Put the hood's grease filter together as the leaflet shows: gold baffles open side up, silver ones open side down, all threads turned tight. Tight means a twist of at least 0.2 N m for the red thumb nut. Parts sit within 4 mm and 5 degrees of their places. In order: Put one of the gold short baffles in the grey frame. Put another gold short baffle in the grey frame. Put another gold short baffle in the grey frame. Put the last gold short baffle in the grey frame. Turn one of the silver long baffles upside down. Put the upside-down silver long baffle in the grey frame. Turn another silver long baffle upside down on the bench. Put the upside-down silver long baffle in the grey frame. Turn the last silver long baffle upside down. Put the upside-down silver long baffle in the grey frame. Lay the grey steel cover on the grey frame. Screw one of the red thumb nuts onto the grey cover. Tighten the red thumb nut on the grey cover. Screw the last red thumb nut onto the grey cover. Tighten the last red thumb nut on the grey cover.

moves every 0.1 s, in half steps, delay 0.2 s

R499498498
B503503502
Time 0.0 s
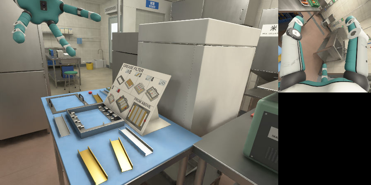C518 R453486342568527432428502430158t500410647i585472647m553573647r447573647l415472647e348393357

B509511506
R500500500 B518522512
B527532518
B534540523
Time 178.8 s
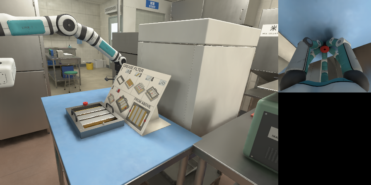C518 R464596528500600500571500570024t500479646i520493645m512516646r488516646l481494646e401483464

Ri493503497m495492496
hold
R499498498l508502496
hold
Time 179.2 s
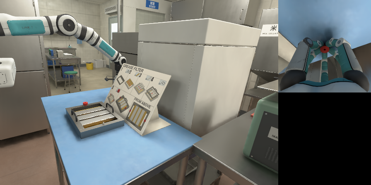C518 R464596528500600500571500570022t500481645i519494645m511516646r489515645l482495645e401483464

hold
R499498496
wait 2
R500480497
R495462494500498500500
R470454480497484503500
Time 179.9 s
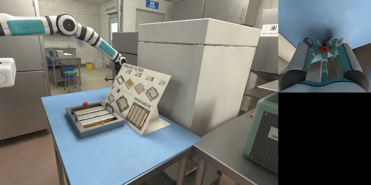C518 R464596528500600500571500570022t500481645i519494645m511516646r489515645l482495645e401483464

R441456464494466508500
R415460449492452512500
R400464438490442513500t500507497i491504495m493490494r504492496l509501496
R398466432493438514500t500508496i489505494m492489493r505491495l511502495
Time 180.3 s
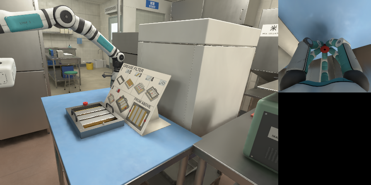C518 R458588525498600498562503579022t500481645i519494645m511515646r489515645l482495645e398472463

R405468428496436514500t500509496i488505493m492488492r506490494l512503494
R423472421499438514500r507491494
R442476413499440514500
R466480403502442512500t500509495
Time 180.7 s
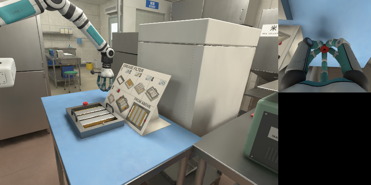C518 R437581511492599491522510597021t500481646i518494645m510515646r489514645l482494645e390453458

R486484397505442512500
R508488389506446510500
R524490383509450508500
R530492380511450507500
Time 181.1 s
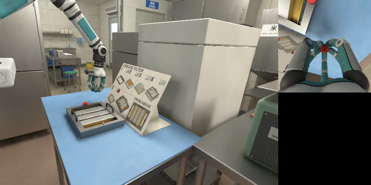C518 R429577491488599489477509597021t500481646i518494645m510515645r489514645l482494645e387441449

R531492379512452505500
R536494378511452501500
R539496378512454498500
R540500380512454498500
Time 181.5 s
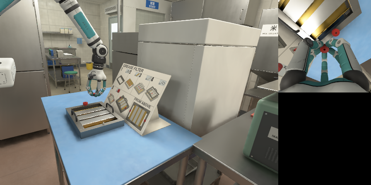C518 R436575463487599493440498580021t500481645i518494645m510515645r489514645l482494645e390433432

R544502382510456497500
R548504381508456494500
R548506381508456491500
R550508382507454489500
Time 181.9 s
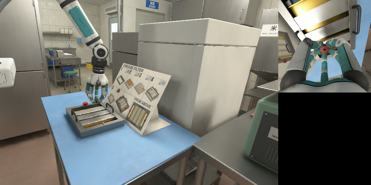C518 R444575441489599498420493559021t500481645i518494645m510515645r489514645l482494645e393432422

R548512386502456487500i489504494m494488493r508491494l513504493
R539520412499466490500
R526524444499476493500
R512518474
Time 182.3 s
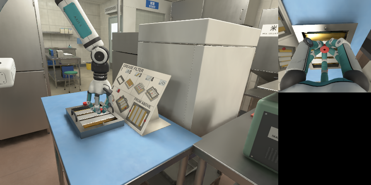C518 R455577416497600501405497530021t500481645i518494645m510515646r489514645l482494645e397433409

Rt500506497i493503497m496492496r504495497l508502496
hold
Rl508501496
hold
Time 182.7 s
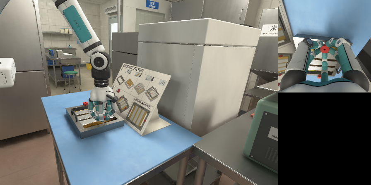C518 R459581408499600500402499520021t500481645i518493645m511515646r489515645l482495645e400435405

hold
R498498501
R497498503
hold
hold
